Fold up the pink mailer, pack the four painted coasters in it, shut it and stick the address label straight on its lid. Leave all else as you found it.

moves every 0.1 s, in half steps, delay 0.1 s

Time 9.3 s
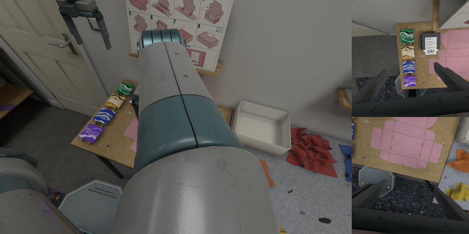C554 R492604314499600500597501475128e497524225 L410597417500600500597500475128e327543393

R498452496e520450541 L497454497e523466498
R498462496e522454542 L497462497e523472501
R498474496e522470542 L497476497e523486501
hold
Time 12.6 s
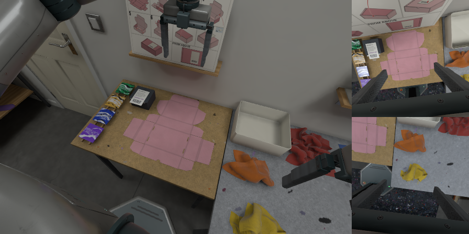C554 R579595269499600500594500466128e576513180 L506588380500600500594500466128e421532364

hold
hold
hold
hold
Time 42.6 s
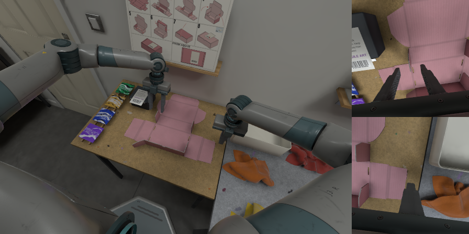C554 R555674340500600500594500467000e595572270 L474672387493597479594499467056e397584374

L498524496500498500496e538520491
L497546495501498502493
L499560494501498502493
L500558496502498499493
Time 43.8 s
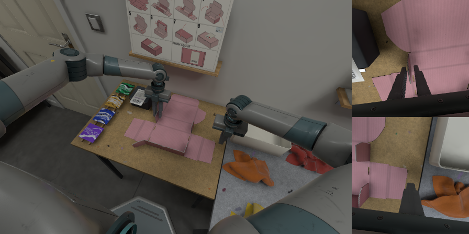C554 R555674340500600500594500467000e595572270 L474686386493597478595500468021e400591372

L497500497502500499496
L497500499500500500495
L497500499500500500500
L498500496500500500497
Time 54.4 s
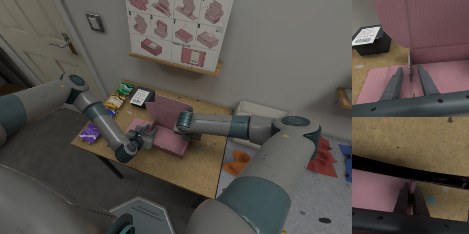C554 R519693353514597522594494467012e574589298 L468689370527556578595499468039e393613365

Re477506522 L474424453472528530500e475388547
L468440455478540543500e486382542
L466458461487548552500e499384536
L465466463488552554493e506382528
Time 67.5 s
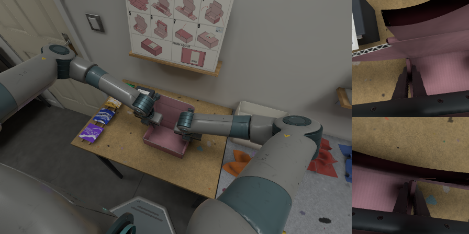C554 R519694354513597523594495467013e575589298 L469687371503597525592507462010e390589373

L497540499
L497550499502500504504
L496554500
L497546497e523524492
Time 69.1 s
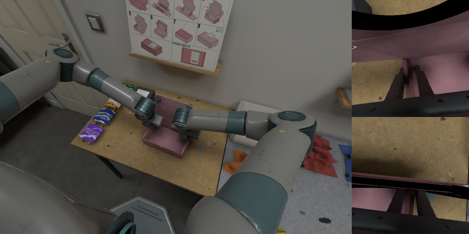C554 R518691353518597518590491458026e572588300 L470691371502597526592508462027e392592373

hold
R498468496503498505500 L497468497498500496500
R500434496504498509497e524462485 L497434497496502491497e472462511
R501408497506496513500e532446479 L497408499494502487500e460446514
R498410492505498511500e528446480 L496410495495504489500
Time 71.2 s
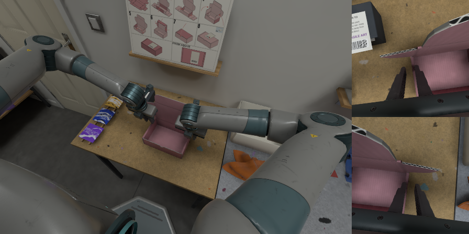C554 R519675347510597522592500460023e582578292 L466675371510597522592499460024e380581375

hold
R497504499
hold
R497504497 L499502498
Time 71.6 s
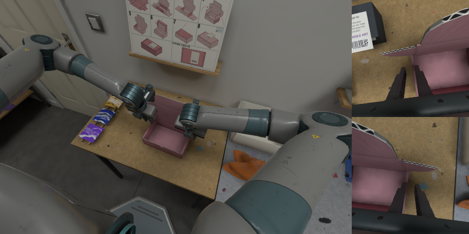C554 R519674347510597522592500460023e582578292 L466674370510597522592500460024e381581375

R498504496
hold
hold
hold
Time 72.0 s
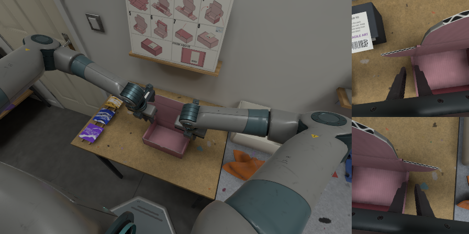C554 R519674347510597522592500460023e582578292 L466674370510597522592500460024e381581375

R529488473491500504513 L450508512496500502536
R562474447484500508525 L400514527493500503540
R585460427478500510500 L360518536489498505540e375490487
R588458419476498511512 L351516531489498505540e374486481
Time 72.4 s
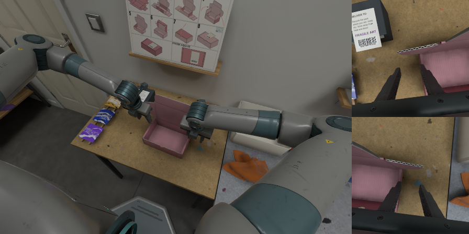C554 R524672344508598518592500460048e585576287 L459675373509597521592500460053e374581375

R593458420474498510500 L351512521487498506540e376486474
R589462426476500509500 L350508504487498506524e377486467
R562474447481500507500 L350500481487498506500e380482461
R530488470 L352494461487498506500
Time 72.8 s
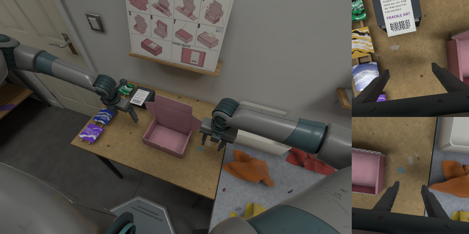C554 R542664329501600503592500461060e595568269 L430677377506599513592499461116e349578370

L354490446487500506500
L357490443487500506500
L364490444489498505500
L374490446490498507500
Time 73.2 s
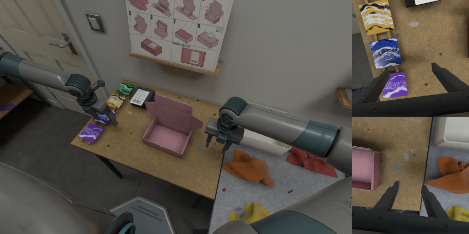C554 R544663327500600500592500461060e597566264 L405675369503600506592499462116e326574359

L392490453492498506500e431486446
L412492462492500506500e450484459
L444496475
L474500486496500502500
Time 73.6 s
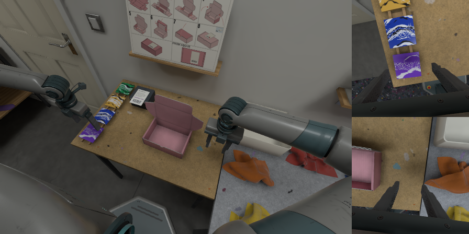C554 R544663327500600500592500461060e597566265 L389673362501600501593500463116e309572346

hold
hold
hold
hold
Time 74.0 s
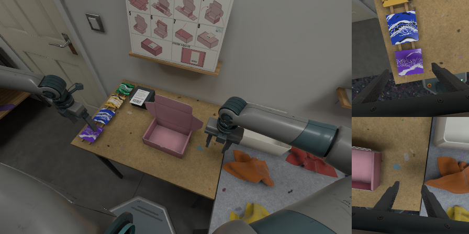C554 R544663327500600500592500461060e597567265 L385673361500600500593499463116e307571344

hold
R500500496 L498500496
R502498495
hold
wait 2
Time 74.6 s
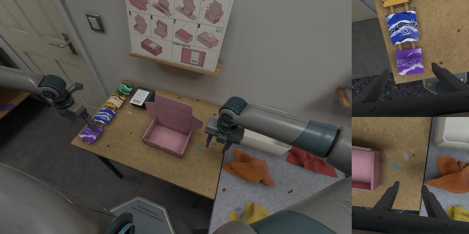C554 R544663327500600500592500461060e597566264 L385673361500600500593500463116e307571344

L499538498
L497574499500502500500
L497594499
L497586499
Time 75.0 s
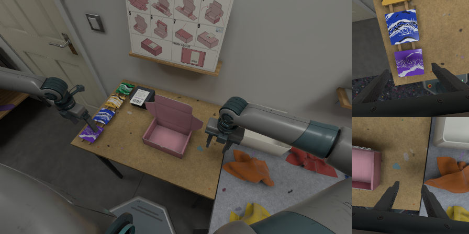C554 R544663327500600500592500461060e597566264 L385678361500600500593500463116e308573345

L499568498
L498550496
L498530496
hold
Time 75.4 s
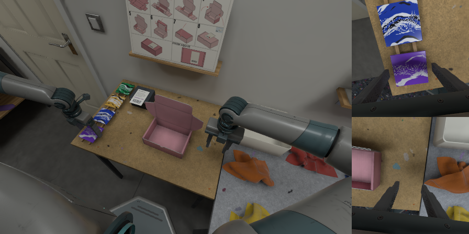C554 R544663327500600500592500461060e597566264 L385691361500600499592499462116e311579347

hold
hold
L500500496501502502469
hold
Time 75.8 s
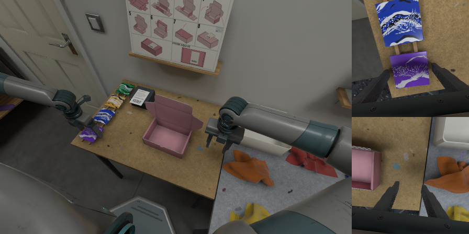C554 R544663327500600500592500461060e597566264 L385692361500600500592499462116e311580347

hold
L501502497500500500500
Le519500518
hold
L498498496
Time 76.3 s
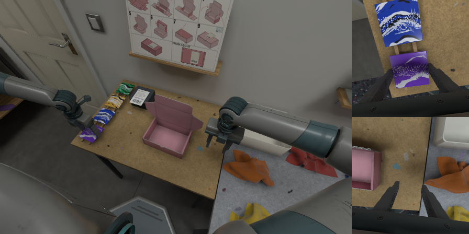C554 R544663327500600500592500461060e597566264 L385692361500600500592500461095e312580348

L497478495
L496452491
L497416488e493462499
L493396485e486452493
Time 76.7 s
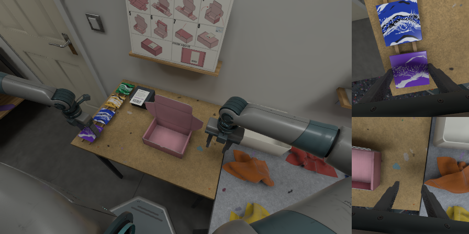C554 R544663327500600500592500461060e597566264 L385689361500600500592500461095e310578347

L497418488
L496456491
hold
hold
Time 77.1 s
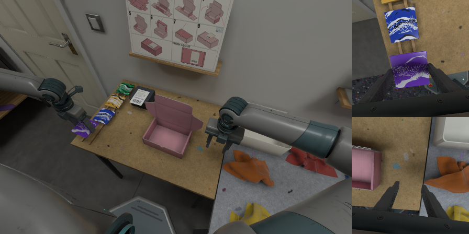C554 R544662327500600500592500461060e597566264 L384674359500600500592500461095e306572344

hold
L550498508
L602494517
L644492526
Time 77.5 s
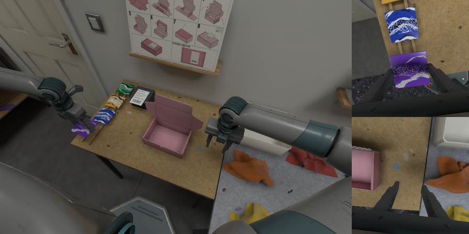C554 R544663327500600500592500461060e597566264 L386674360500600500592500461095e307572345

L654492528e660506611
L654492528
L651490527
L650490525
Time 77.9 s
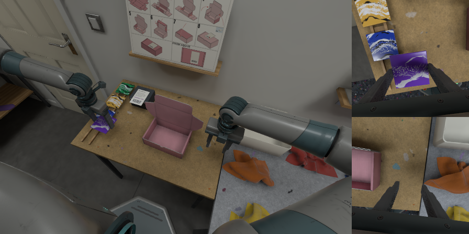C554 R544663327500600499592500461060e597566264 L411673365499600499592501461095e331573363

L650492523e660510556
L651494512e660510545
L652494496e659512534
L650496472e660520523
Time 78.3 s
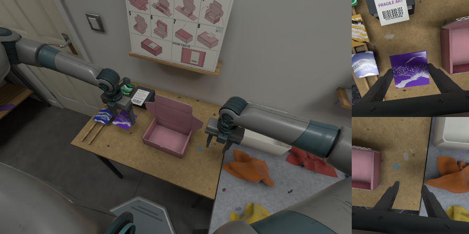C554 R544663327500600500592500461060e597566264 L437671369499600499592500461095e357573373

L647500456e660526512
L645500446e657526502
L642502445e653526493
L640508446e651528483
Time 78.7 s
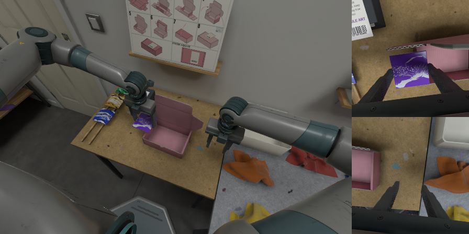C554 R544663327500600500592500461060e597566264 L464671364499600500592501461095e384576376

L632522448
L601554460501502497500
L563584475
L526598490
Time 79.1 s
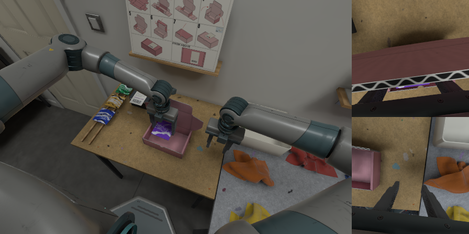C554 R544663327500600500592500461060e597566264 L485673356499600499592501461095e408580373

L505592497e521566479
L496574502
L494554501
L497532499
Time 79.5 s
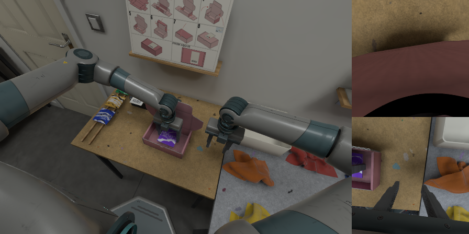C554 R544663327500600500592500461060e597566264 L491690354500600500592500461095e412591369

L497516497500500500516
hold
hold
hold
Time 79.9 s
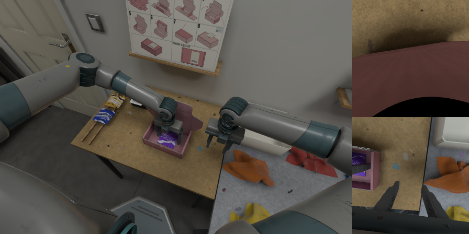C554 R544663327500600500592500461060e597566264 L491694355500600500592500460111e413593368

hold
hold
L497470497
L496436495
L492396497e494442516
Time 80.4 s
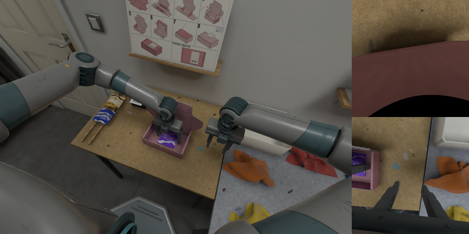C554 R544663327500600500592500461060e597566264 L491692354500600500592500461111e412593369

L482380499500500500503e481428520
L443396515e447434524
L404426531
L369462545
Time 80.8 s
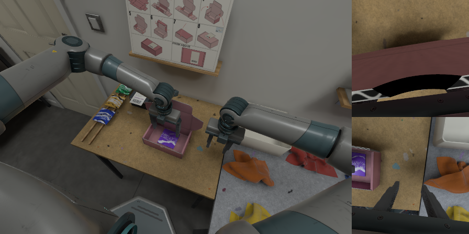C554 R544663327500600500592500461060e597566264 L486673356500600500592500461114e408580373

L354484552
L350496552e360490507
L350498552501500502503e365490499
L353498553e363488491
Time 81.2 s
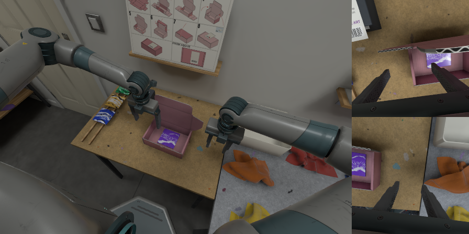C554 R544663327500600500592500461060e597566264 L465670364501600500592499461114e383576376

L351498554e368492482
L350502552e369490475
L349504550498498501500e375492468
L349508550498496501500
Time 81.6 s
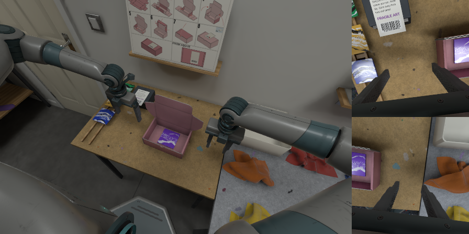C554 R544663327500600500592500461060e597566264 L436669375501600500592500461117e357572373

L351510549501494502500
L358512546501494502500
L367512542501494502500e422502459
L384510536501494502500e443500467
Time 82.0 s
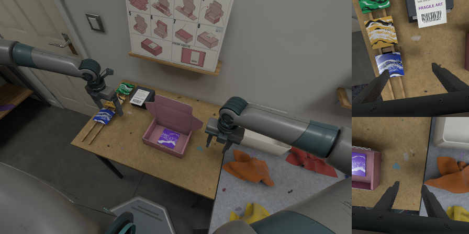C554 R544663327500600500592500461060e597567264 L411671384501600500593499463117e334571364

L405508528e460502475
L440506517501496502500e484504490
hold
L491502500
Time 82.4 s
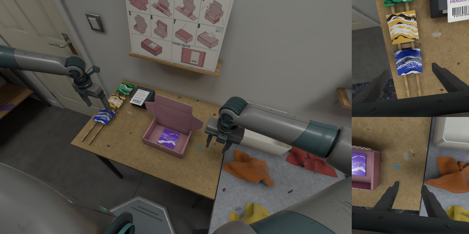C554 R544663327500600500592500461060e597566264 L396672389500600500594500466117e321570357

hold
hold
L499538498500502500500
L497574499
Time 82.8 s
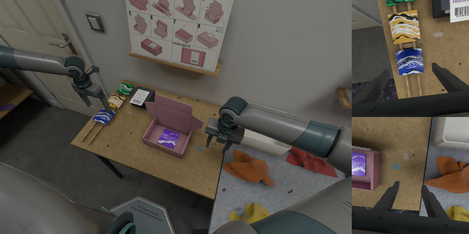C554 R544663327500600500592500461060e597566264 L395672389500600500594500466117e321570356

L497594499500504500500
L498588501
L499568498e541538521
L500550496e538528520
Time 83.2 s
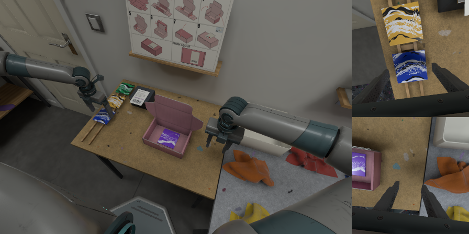C554 R544663327500600500592500461060e597566264 L395687389500600499593500465117e324577358

L498528496
hold
L499504498
hold
